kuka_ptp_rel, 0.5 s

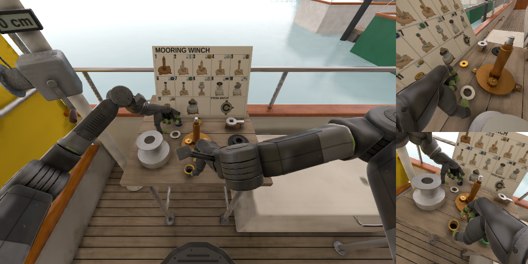R joints 97 31 -94 135 -137 79 -63, 396 14 61, 0 39 -92, 100 1 0, 29, tips 15 17 124, 15 77 126, 6 44 74, -10 40 66, -21 39 60. L joints 67 33 -47 78 90 -71 -1, 576 108 32, -32 -39 -86, -77 64 0, 31, tips 16 -15 107, 16 -79 108, 6 -44 75, -10 -40 66, -22 -40 59. Torso joints 188. Base. Head 0 38. Camera 157 1 470, 68 0 -74, 0 -100 0

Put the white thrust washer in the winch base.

L: PTP_REL {A1 -3.21, A2 -0.45, A3 -0.61, A4 1.03, A5 -1.60, A6 2.78, A7 -0.45}
L: GRIP(30.8)
